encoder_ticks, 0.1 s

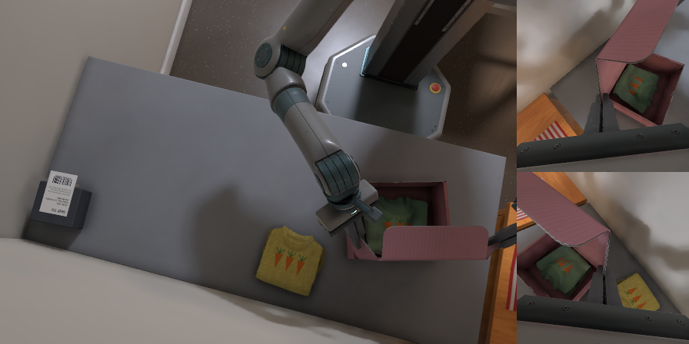R joints 43 27 -34 99 54 -83 -9, 709 -131 214, 37 44 -82, 76 -65 0, 2. L joints 107 40 -136 117 44 -30 -111, 638 162 216, 46 -34 -82, -60 -80 0, 2. Torso joints 842. Base. Camera 797 -349 1245, -18 -5 -98, -27 96 0
2535,2358,1663,3170,2663,1099,1946,2,3265,2502,498,3378,2544,1703,785,2,842,0,0,2048

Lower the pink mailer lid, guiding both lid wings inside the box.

2521,2354,1671,3199,2630,1092,1989,0,3249,2505,527,3389,2538,1654,807,0,840,0,0,2048
